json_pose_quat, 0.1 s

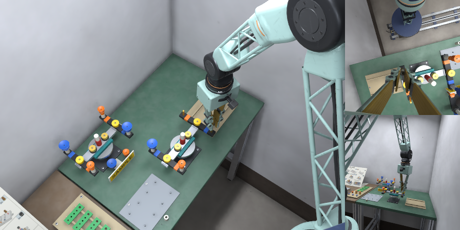R 559 -217 172, 0 1 -100, 38 93 0, 15. Base. Camera 240 432 1312, 34 -43 -84, -80 -60 -1
{"arm": {"position": [0.559, -0.217, 0.172], "rotation": [0.002, -0.193, -0.981, -0.002], "gripper": 0.015}, "base": [0.000, 0.000, 0.000]}

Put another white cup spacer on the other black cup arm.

{"arm": {"position": [0.560, -0.217, 0.171], "rotation": [0.001, -0.193, -0.981, 0.001], "gripper": 0.008}}
